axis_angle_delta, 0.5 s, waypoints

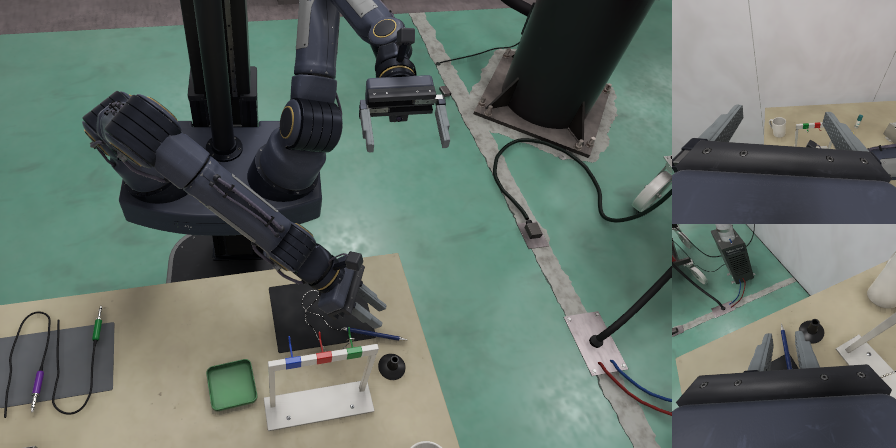R 465 311 81, 31 73 -61, 94 -34 7, 30. L 327 333 412, 100 0 -9, -1 -100 -8, 110. Camera 954 116 1054, -58 11 -80, 8 99 8

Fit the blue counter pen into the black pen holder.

right position: 0.9 0.4 -4.3; rotation: -0.41 0.51 0.75 10.5
left position: 0.1 0.0 0.0; rotation: 0.81 -0.57 0.16 0.1
